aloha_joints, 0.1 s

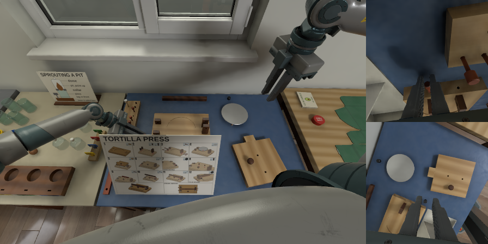R joints 109 77 -99 134 -81 94 -33, 405 -388 348, 0 0 -100, -100 -1 0, 23. L joints 56 38 -87 86 105 -52 106, 541 92 21, -17 -62 -77, 96 -27 0, 13. Torso joints 768. Base. Head -14 57. Camera 123 -18 740, 52 -13 -84, -25 -97 0
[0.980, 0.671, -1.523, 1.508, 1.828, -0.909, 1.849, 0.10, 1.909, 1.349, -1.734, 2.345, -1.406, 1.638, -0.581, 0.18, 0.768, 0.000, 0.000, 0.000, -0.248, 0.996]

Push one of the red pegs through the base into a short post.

[0.981, 0.663, -1.526, 1.514, 1.819, -0.903, 1.864, 0.00, 1.909, 1.349, -1.734, 2.345, -1.406, 1.638, -0.581, 0.18, 0.768, 0.000, 0.000, 0.000, -0.247, 0.996]
